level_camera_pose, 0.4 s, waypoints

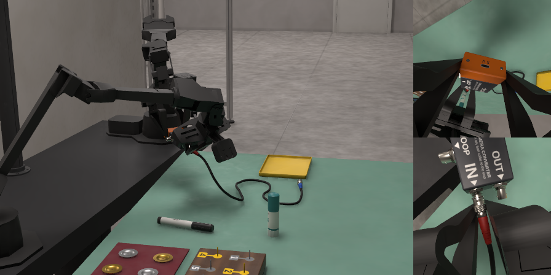R -49 514 1651, -31 78 55, 80 -10 59, 10. L -90 481 1723, 19 94 -28, 78 3 62, 50. Camera 628, 0 28 96, 100 2 0
R488628663469578555580490559010 L478620681519594472578503562050

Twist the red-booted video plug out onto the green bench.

R488628663488571569578463551005 L477621681501590457571529564045
